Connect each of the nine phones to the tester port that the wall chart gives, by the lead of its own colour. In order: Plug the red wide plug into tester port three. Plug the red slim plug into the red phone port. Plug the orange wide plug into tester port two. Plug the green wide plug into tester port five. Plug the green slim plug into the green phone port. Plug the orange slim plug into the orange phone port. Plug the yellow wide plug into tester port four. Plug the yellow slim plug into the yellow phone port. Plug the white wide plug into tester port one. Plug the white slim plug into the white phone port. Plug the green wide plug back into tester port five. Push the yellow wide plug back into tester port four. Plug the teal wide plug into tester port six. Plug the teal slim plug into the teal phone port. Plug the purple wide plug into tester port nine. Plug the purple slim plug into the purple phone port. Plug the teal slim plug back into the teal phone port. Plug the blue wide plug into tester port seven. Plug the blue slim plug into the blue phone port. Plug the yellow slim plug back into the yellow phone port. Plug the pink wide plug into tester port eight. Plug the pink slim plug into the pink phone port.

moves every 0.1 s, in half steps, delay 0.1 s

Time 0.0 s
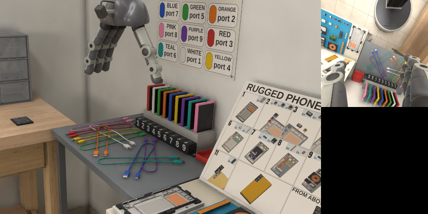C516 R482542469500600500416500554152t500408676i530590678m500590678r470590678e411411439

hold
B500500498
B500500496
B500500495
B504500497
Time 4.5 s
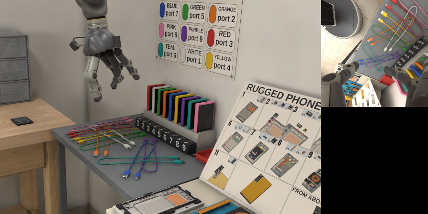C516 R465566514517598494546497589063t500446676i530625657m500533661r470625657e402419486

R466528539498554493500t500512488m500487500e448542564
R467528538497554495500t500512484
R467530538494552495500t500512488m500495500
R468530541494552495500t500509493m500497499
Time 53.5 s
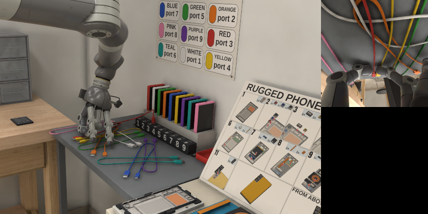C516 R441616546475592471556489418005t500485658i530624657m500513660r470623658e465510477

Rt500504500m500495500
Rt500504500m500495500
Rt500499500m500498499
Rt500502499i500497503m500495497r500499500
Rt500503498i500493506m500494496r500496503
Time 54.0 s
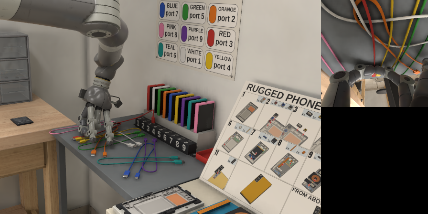C516 R441616546475592471556490418000t500489658i530624657m500508661r470623659e465510477

Rr500494504
Ri500492506r500496503
R500496500i500492506r500499501
R502478501500508500500i500492506r500501499
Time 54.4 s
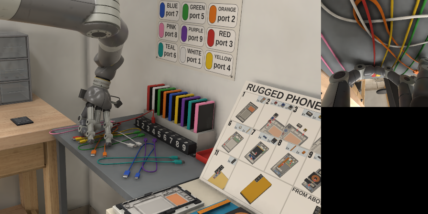C516 R441616546475592471556490418000t500489658i530617663m500507660r470612668e465510477

R503462505500518500500i500492505
R507470516500524500500
R509488526500528500500i500496502r500497502e499502504
R508508525499526502500i500495502r500495503
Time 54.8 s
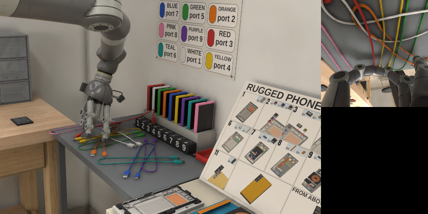C516 R442610548472592474546490412000t500489658i530607670m500507660r470612667e466506476

R505520515500520503500i500496502
R505524507500516500500r500497502
R503524503501512498500r500496502
R500516503
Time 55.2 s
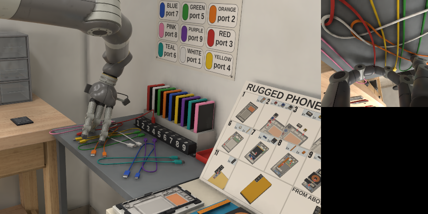C516 R444613552467592479531489405000t500489658i530603672m500507660r470607670e466509477

R500506500500502500500
Rr500498501
hold
hold
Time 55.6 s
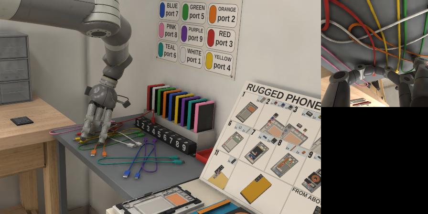C516 R444615553467592479528488405000t500489658i530605671m500507660r470604672e465510478

hold
R500500500500500500500
hold
hold
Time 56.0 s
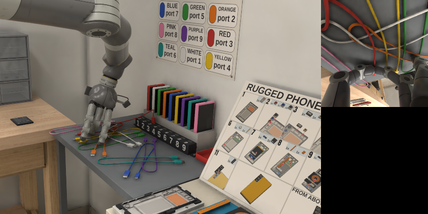C516 R444615553468592478528487405000t500489658i530605671m500507660r470603672e465509478

hold
hold
hold
Rt500500499i500503499m500498498r500505497
Rt500496499i500509494m500504499r500515490
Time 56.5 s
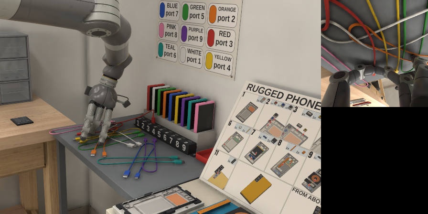C516 R444615553468592478528487405000t500489658i530604671m500507660r470603672e465509478

Rt500493500i500518487m500509500r500516489
Rr500515489
Ri500512491r500510492
hold
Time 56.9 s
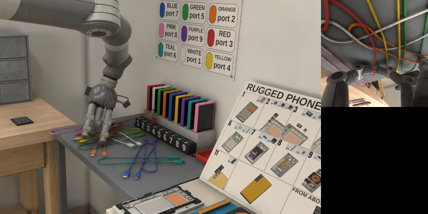C516 R444615553468592479528488405007t500484658i530619661m500514660r470619662e465510478

hold
Rt500499500
hold
R500498500
R501488498502502507500
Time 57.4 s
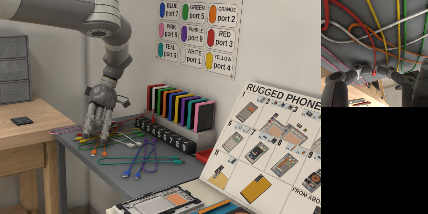C516 R444615553467592479528488405011t500482658i530625657m500516660r470624657e465510478

R501476498500502513500
R497470497495502515500
R489470498494502516500
R478482495494502516500
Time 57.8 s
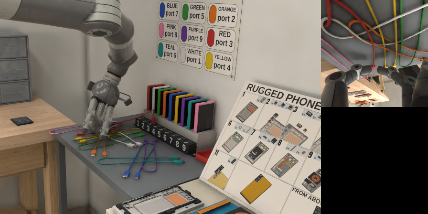C516 R443610552459589478527489404011t500482658i530625657m500516660r470624657e466509477

R474494491494500516500
R481500494495500512500
hold
hold
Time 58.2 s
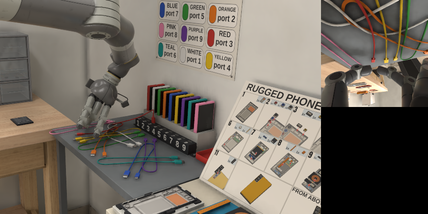C516 R438608551451583476528488405011t500482658i530625657m500516660r470624657e465511477

hold
R498514499497502495500
R498526499492504491500
R497526500492504491500
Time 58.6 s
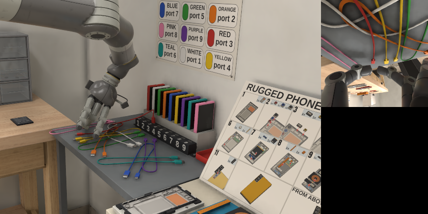C516 R438610551452584474526486405011t500482658i530625657m500516660r470624657e465511478

R497520500495502493500
R500520497
R498518499
R500510500
